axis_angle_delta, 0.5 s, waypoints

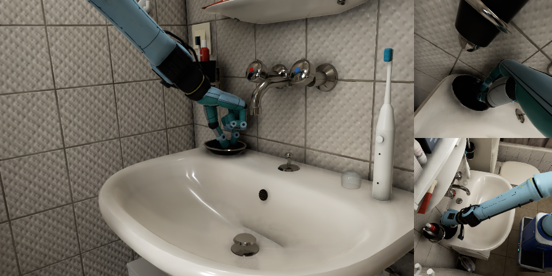R 939 203 31, 14 0 -99, 99 -7 14, 0, tips 18 48 148, 18 72 149, 8 53 80, -12 50 72, -26 48 65. Camera 379 -487 253, 57 79 -23, 80 -59 -6

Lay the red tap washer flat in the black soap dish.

position: 0.1 0.0 -0.5; rotation: -0.16 0.99 0.03 0.2; gripper: 0.0; thumb: 0.0 -0.7 0.0; index: 0.0 0.1 0.0; middle: 0.0 -0.2 0.4; ring: 0.0 0.0 0.2; little: 0.0 0.0 0.2
